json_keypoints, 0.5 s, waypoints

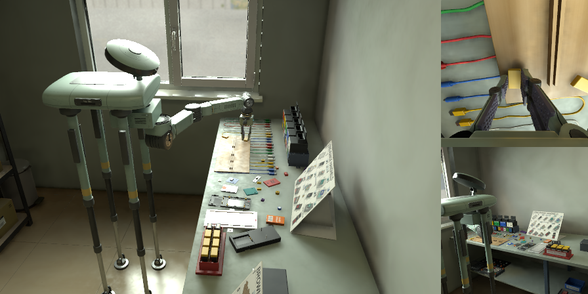R 669 517 803, 0 0 -100, -99 16 0, 24. Base. Camera 639 -1603 1809, -6 89 -46, 100 6 0
{"arm": {"points": [669.3, 516.5, 922.7, 691.1, 513.5, 802.7, 647.4, 520.4, 802.7]}, "base": [0.0, 0.0, 0.000]}

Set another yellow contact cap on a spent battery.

{"arm": {"points": [670.6, 496.6, 962.7, 690.8, 493.8, 842.7, 650.3, 500.2, 842.7]}, "base": [-0.6, 0.7, 0.000]}
